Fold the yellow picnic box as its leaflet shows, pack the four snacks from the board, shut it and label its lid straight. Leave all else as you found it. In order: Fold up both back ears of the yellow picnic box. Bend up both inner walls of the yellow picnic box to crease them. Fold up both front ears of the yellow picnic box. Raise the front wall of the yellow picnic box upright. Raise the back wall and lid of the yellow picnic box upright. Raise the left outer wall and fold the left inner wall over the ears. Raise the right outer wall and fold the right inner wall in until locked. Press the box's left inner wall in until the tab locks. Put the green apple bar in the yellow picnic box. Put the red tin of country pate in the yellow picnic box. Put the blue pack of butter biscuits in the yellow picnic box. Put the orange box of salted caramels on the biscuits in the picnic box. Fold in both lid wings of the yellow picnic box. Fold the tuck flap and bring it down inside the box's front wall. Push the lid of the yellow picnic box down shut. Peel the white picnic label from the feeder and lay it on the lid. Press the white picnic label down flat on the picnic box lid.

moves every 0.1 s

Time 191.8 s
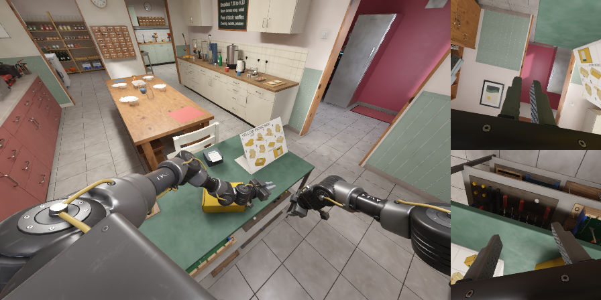C540 R584673351497593537452531418070e605575279 L567667378582531548450500587014e460601346 E532540

L499499500 B513499436
B510499447
R498499500 L498499500 B508499456
B507499466
B505500477
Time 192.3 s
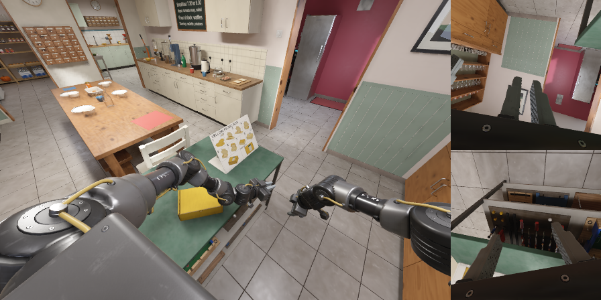C540 R584673351497593537452531418070e606575278 L567666378582531548450500587014e463601347 E532540

R499500501 L498500500 B502500489
R498500501 L497500501
hold
hold
hold
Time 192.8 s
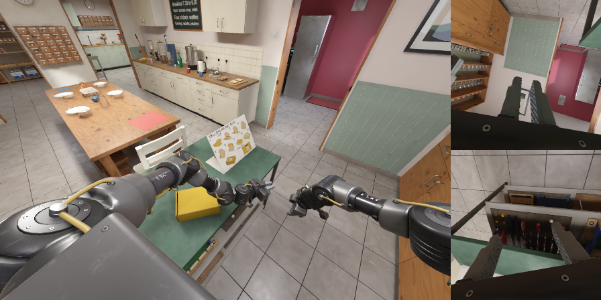C540 R584673351498593537452531418070e607575277 L566666378582531548450500587014e464601348 E532540

hold
L478502509501497506522
L455504519502494512500e471482513
L440505525503493515500e464476515
L441506524503493516500
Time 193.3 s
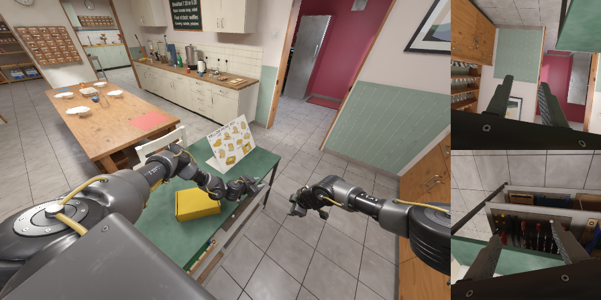C540 R584673351498593537452531418070e607575277 L549668385573541554445489583036e455596352 E532540

L440506524503493516500e461485507
L442505524503493516500
L442505523503493516500
L443504524504492515500
L441505524503492516500e475484502
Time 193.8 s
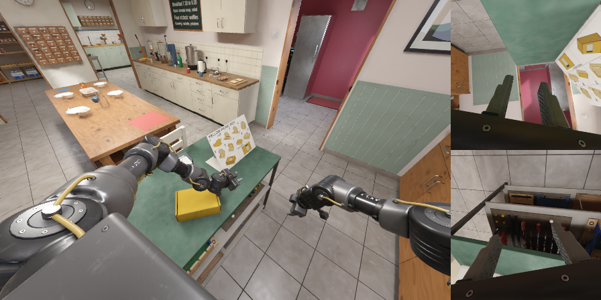C540 R584673351497593537452531418070e606575277 L520671398552555566440468574036e437588354 E532540

L442505523503493516500e479483502
L441503524503492516500e479484501
L440504523503492516500e480487500
L441503523503492515500e482490499
L441504523503493516500e484492498
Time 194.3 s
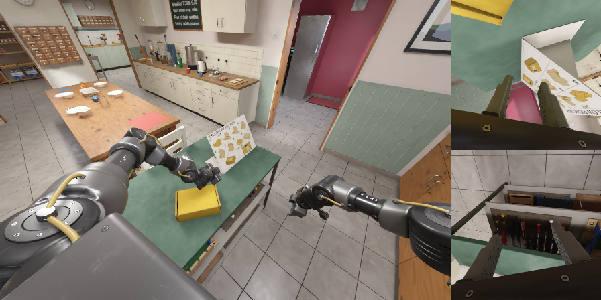C540 R584673351498593537452531418070e606575277 L490673409527562574443449564036e426581354 E532540

L440503524503492516500e486493498
L440503523503492516500e488494498
L441503522503492516500
L442502522503493516500e486503494
L441502522503493516500
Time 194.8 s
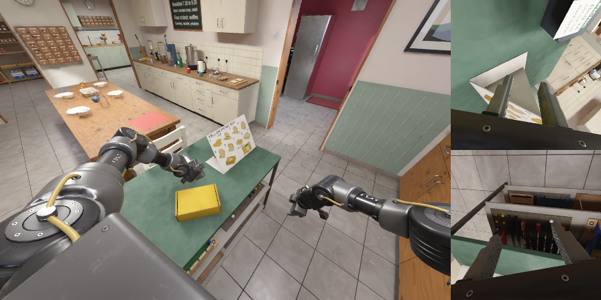C540 R584673351497593537452531418070e606575277 L460674421500561579452431554036e419579353 E532540

L440502522504492515500
L441502522504492515500
L445501520503493515500e501505499
L465500513502495510500e504502501
L487499505
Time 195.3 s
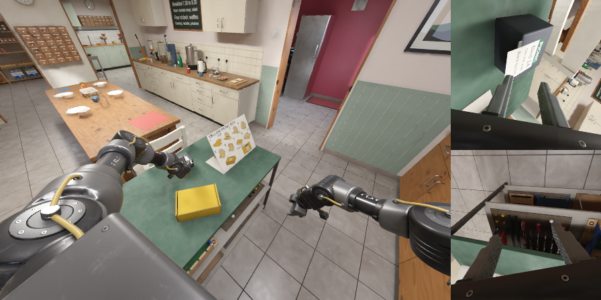C540 R584673351498593537452531418070e607575277 L436675430479555581463419546036e418582351 E532540

hold
hold
hold
hold
L501501500
hold
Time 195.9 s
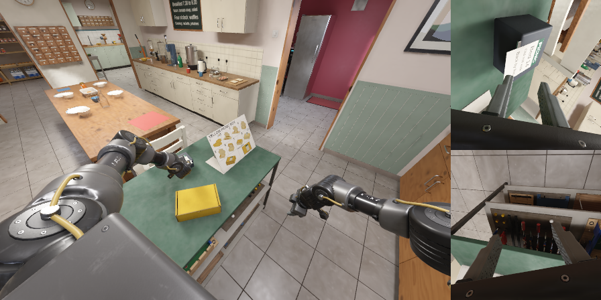C540 R584673351498593537452531418070e607575277 L436675430479555581463419545036e418582352 E532540

L501501500
L501500500
hold
hold
L502513505502504499500
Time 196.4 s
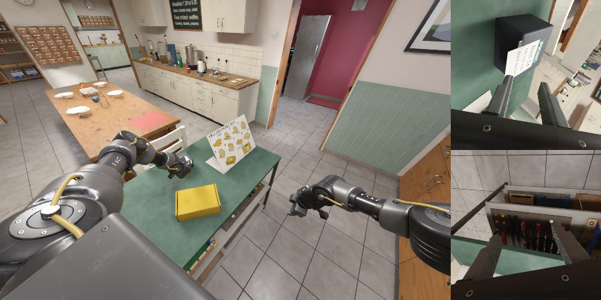C540 R584673351498593537452531418070e607575277 L437676431479555581463419545036e419582352 E532540

L504526511504507499500
L502534512506507500500e520539490
L499532512506505502500
L492521514506503503500
L488505518505502502500
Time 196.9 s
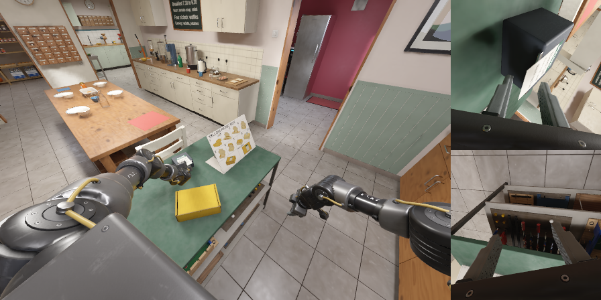C540 R584673351498593537452531418070e607575277 L435689438485547587469414541036e428599347 E532540

L490486513
L496474505501500501500
L499477500
hold
L500499500
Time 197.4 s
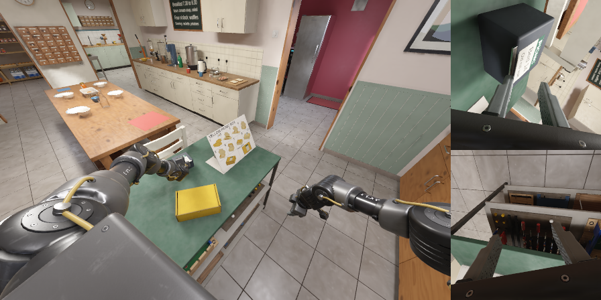C540 R584673351498593537452531418070e607575277 L434682440485545588470413540036e425594349 E532540

L501500501500500500464
hold
hold
hold
hold
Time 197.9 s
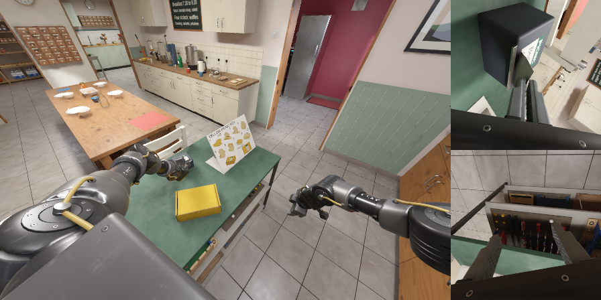C540 R584673351498593537452531418070e607575277 L434682440485546588470413540002e425594349 E532540

hold
R501497500500500500460 L499496501
R504479501500500501460 L499483500
R510460501500501502460 L503469498500501500500
R526458501501504504460 L520468488499505499500
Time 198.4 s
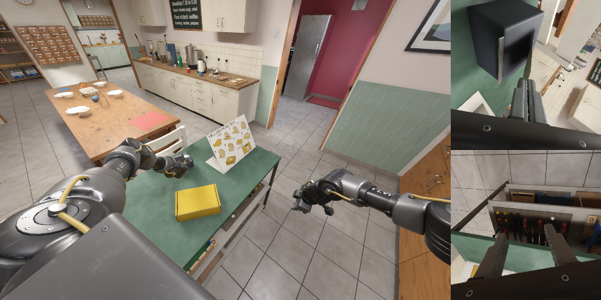C540 R587663351496593537450530419045e610570276 L435674439486546588470414540000e421588349 E532540

R540470501502506507460 L540479476498509499500
R551483503503507510463 L552487470498511499500
R555487505503508511500 L555489470498512499500e492493499
R556490505503508511500 L554490470497512498500
R552490505503508510500 L553490469497512498500
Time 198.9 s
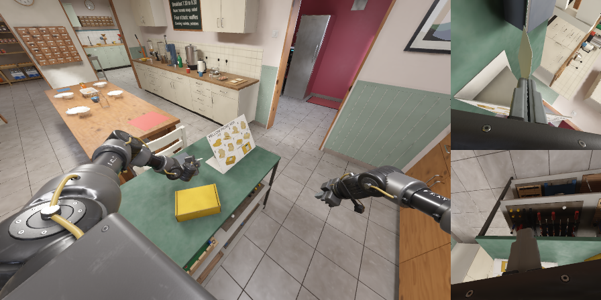C540 R612655353486590542435524428000e622567267 L459667425504550587476416549000e414581350 E532540

R532493502 L553490469498512498500
R512496500501502502500 L554492468499512499500
L554494468500512499500
L553495468500512499500
L553497468501512500500
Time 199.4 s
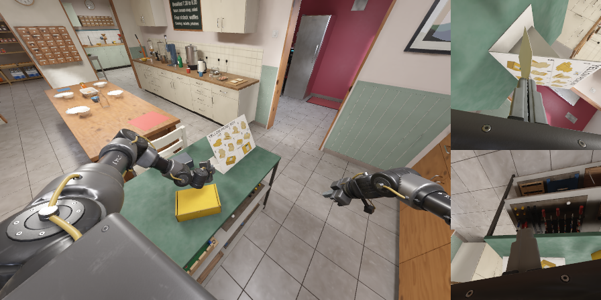C540 R618653354484588544432523430000e625567265 L486663409522551583486417554000e420581352 E532540

L554497468502512500500
R500500500 L555498468502512500500e525516502
L554498468502512500500e525516501
Re500497501 L553499468502512500500e529514501
L553498468503512500500e530515500
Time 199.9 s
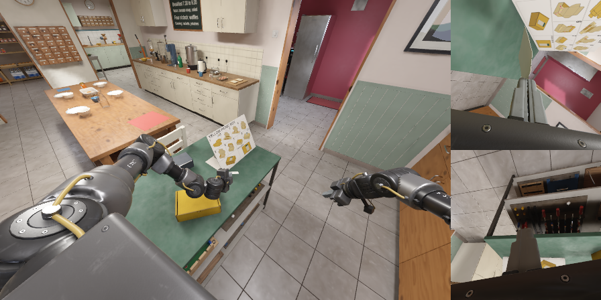C540 R618654354484588544432523430000e625567265 L513663392538548579497415553000e432587354 E532540

L554498467503512500500e530518497
L554499467503512499500e533517497
L553498468504512499500e538513498
L553498468505512499500e537516494
L553498468506512498500e535520490
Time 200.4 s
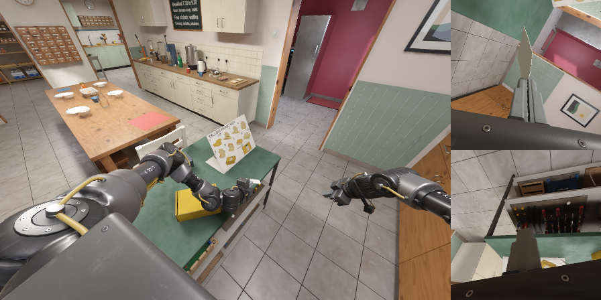C540 R618654354484588544432523430000e625567265 L540662376555543572507412547000e449595352 E532540

L553498467506512497500
L553498467507512497500
L553497467508512497500e536520483
L553498467508512497500
L552498467508512497500
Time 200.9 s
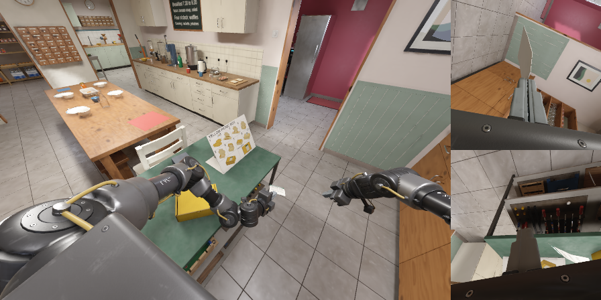C540 R618654354484588544432523430000e625567265 L567661360571531564511406533000e468605344 E532540

L552497467508512496500
L552498466508512496500e540510479
L551498466508511496500e540507478
L553498466508512497500
L553498466508512497500
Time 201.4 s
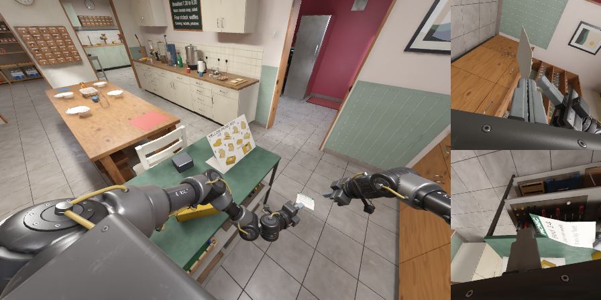C540 R618653354484588544432523430000e625566265 L593660343584517551510402517000e487610333 E532540

L548498468507511497500
L531499478505507498500
hold
hold
hold
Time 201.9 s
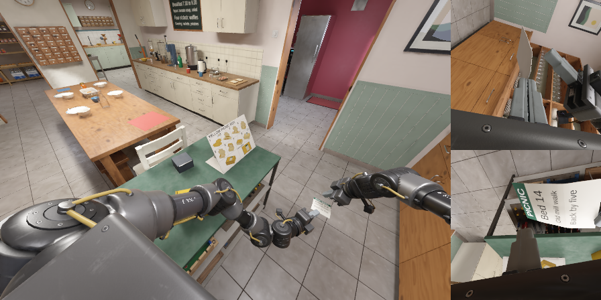C540 R618653354484588544432523430000e625566266 L604659335588513545509401511000e496613325 E532540

hold
hold
hold
R501500500
R501500500
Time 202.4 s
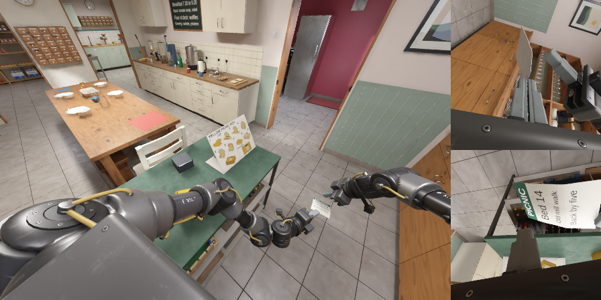C540 R618653354484588544432523430000e625566266 L604659336588513545509401511000e496613325 E532540

hold
hold
hold
hold
R500500500 B500500505
B499500515
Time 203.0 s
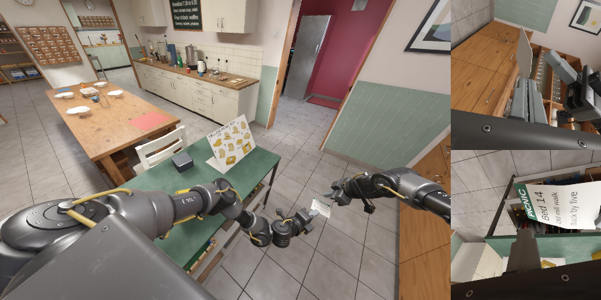C540 R618654354484588544432523430000e625567266 L604659336588513545509401511000e496613325 E532540

B497500526
R497500501 L498499501 B496500536
R497499501 B496500546
L498499501 B495500554
R499500501 B494500562
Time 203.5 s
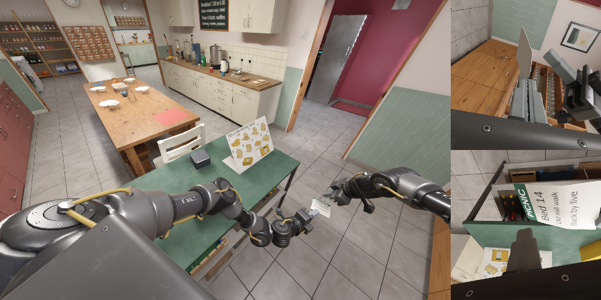C540 R618654354484588544432523430000e625567266 L604659336588513545509401511000e496612325 E532540

B494500568
L499500500 B494500574
R499499500 B493499578
B492499581
R498499500 L498499500 B492499580
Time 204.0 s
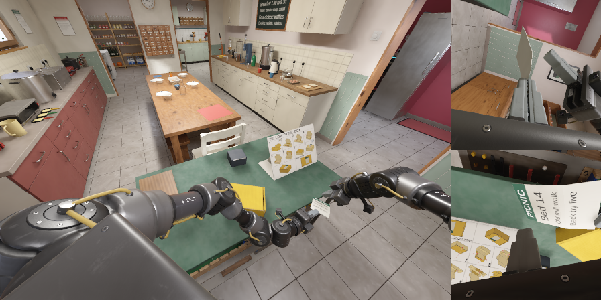C540 R618654354484588544432523430000e624567266 L603660336588513545509401511000e496612325 E532540

B493499581
B493499579
B493499575
B493500570
B494500564
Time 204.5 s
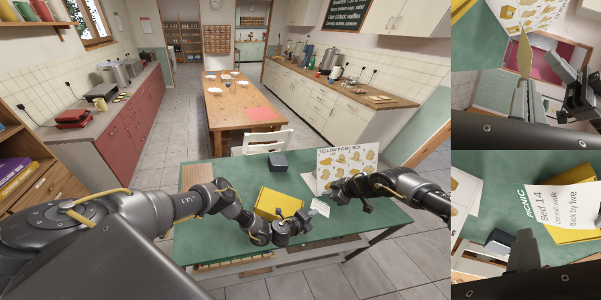C540 R617654354484589544432523430000e624567266 L603659336588513545509401511000e496612325 E532540

R501499499 L501499498 B495500558
B495500550
R501500499 B496500540
B497500530
R502500499 L501500499 B499500520
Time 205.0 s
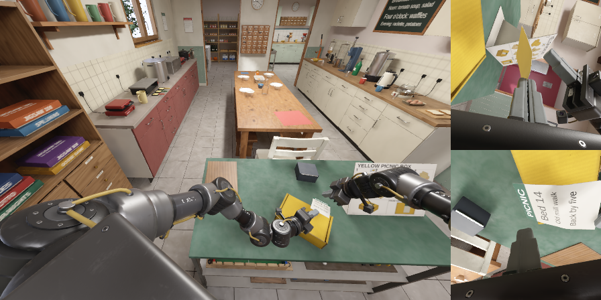C540 R618654354485589544432523430000e625567266 L604659336588513545509401511000e496612325 E532540

R502500499 B499500509
R502500499 L502500499
hold
hold
hold
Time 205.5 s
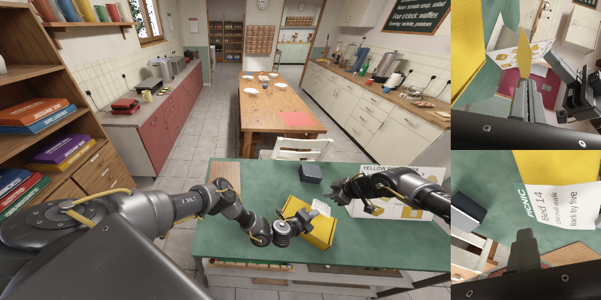C540 R618654354484588544432523430000e624567266 L604659336588513545509401511000e496613326 E532540

hold
R500501500 L500501500
R500507500e500507500 L500507500e500507500
R500516499e500516500 L500516499e500516500
R500524500e500524500 L500524500e500523499
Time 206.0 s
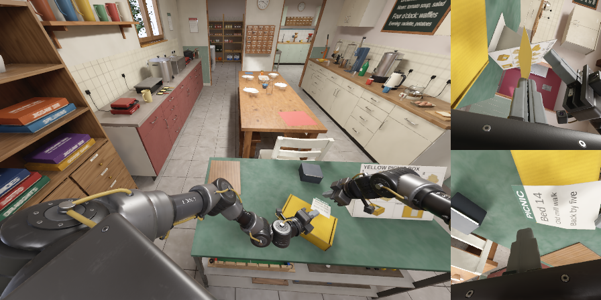C540 R618654354484588544432523430000e625567266 L604660336588513545509401511000e496613325 E532540

R500527501e499526500 L500527501e500525498
R500527501e499525501 L500526500e500525498
R499522499e500522500 L500522499e500523500
R500514499e502516499 L500514499e500517504
L500505500
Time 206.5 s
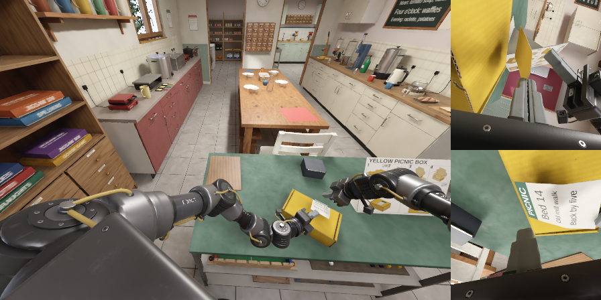C540 R618654354484588544432523430000e625567266 L604660335588513545509401511000e496613325 E532540

hold
hold
hold
R499500500
R499501500 L500501500
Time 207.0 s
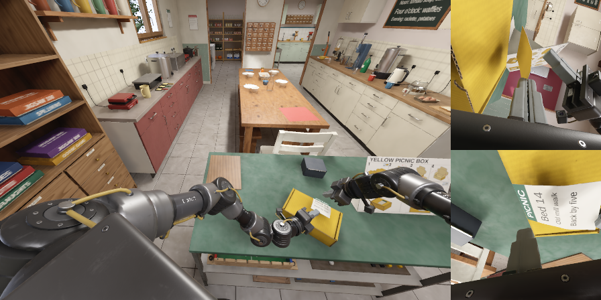C540 R618653354484588544432523430000e625566266 L604659336588513545509401511000e496612325 E532540

R498512499 L498508499500501500500
R497525498500501500500 L496515498500502500500
R497529498 L495519496500502500500
R498523500 L495518496e494516487
R499518500 L496516495e494516486
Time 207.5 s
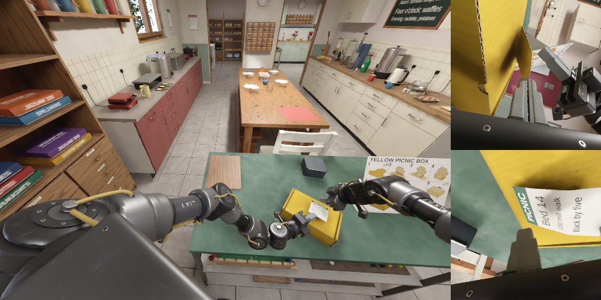C540 R617663353485589544432523430000e622573266 L602665334589513543509401511000e495617322 E532540

R500517500 L496514496
R500517499 L498511497
R500517500 L499509498
R500518500 L500506499
R500517500
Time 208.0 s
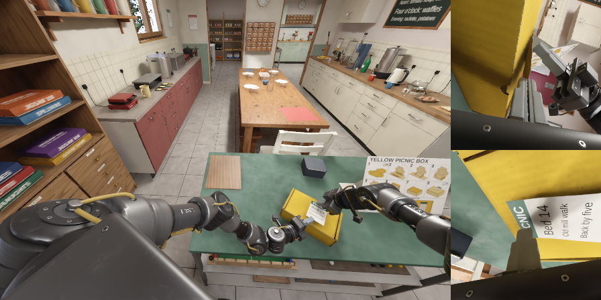C540 R617672353485588544432523430000e618580268 L601671333589513543509401511000e494621317 E532540

R500512500
L499499500500500500510
L499499500500500500509
L499498499
hold
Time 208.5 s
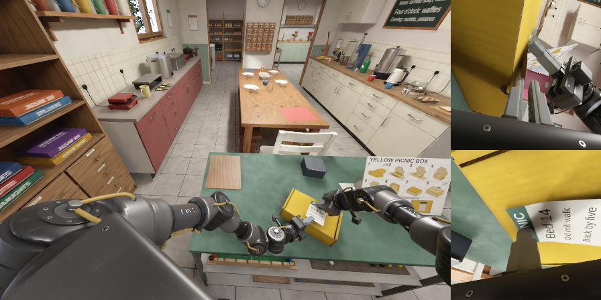C540 R618674354485588544432523431000e617581269 L601671333589512543509401511008e494621317 E532540

hold
L497500497
L493500492
R498500498 L488500484
R495495495 L483499480500500500540
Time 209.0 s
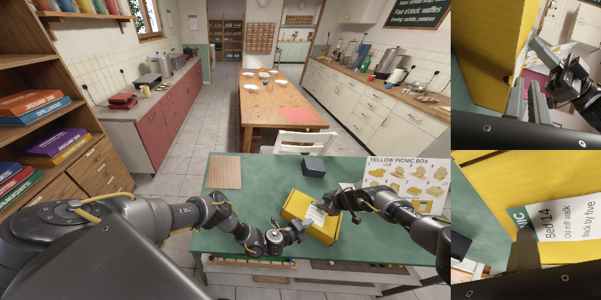C540 R617673353485588545432523431000e617581268 L598670330589513543509401511008e492622318 E532540

R489494486 L479493488500500500540
R483495478 L477485502500500499540
R484503480 L476480511500500499528
R491511489 L475481513
R497511498 L475482515e471493522
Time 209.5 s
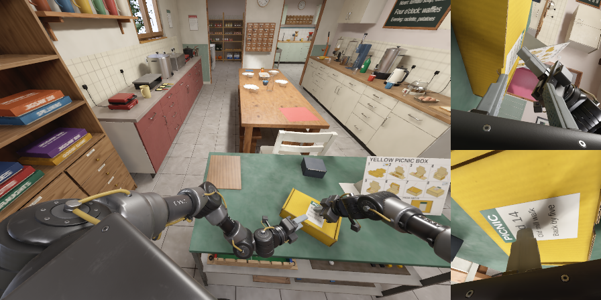C540 R611674346485588544432523431000e625580262 L587664330589513543509401511050e483619328 E532540

L476482515e470494519
R498501498 L476482515e473491520
R496494495 L477482515e477487520
R490493487e512490491 L484488510
R484495479
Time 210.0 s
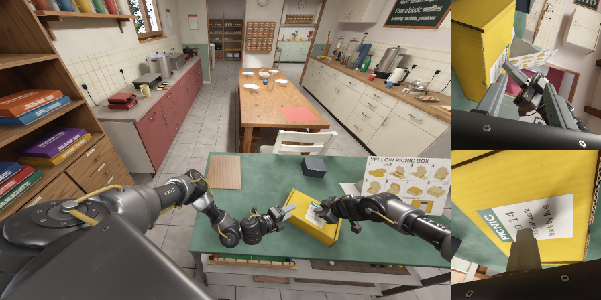C540 R609672343485588544432523431000e627578259 L575655336589513543509401511050e470614337 E532540

R485504479 L499498499
R492511489
R498512497
R499506501
R499496500
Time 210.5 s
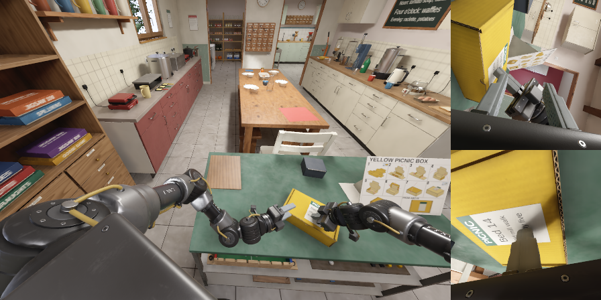C540 R606674339485588545432523431000e630580257 L575655336589512543508401511050e470614338 E532540

R500484500499500500540
R506467496500500500540
R514455489500500500540e520467486
R525454480500500500540 L499499499
R532459474500500500532
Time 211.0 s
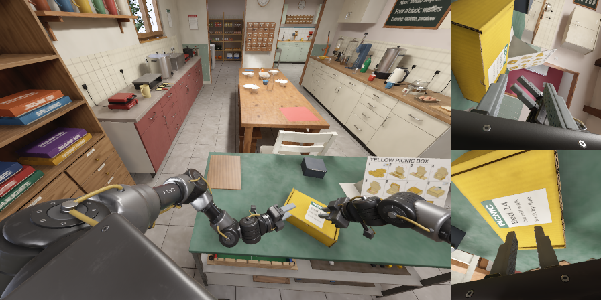C540 R611658334485588544432523431032e637568251 L575655336589512543508401511050e470614337 E532540

R526475480
R513489490
hold
hold
hold
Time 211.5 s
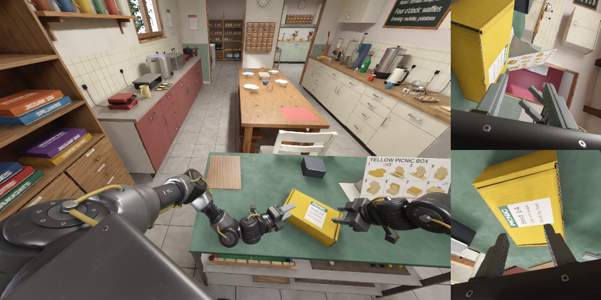C540 R617652329485588544432523431050e642564244 L575655336589513543509401511050e470614337 E532540

hold
hold
R500500500
hold
L499499500
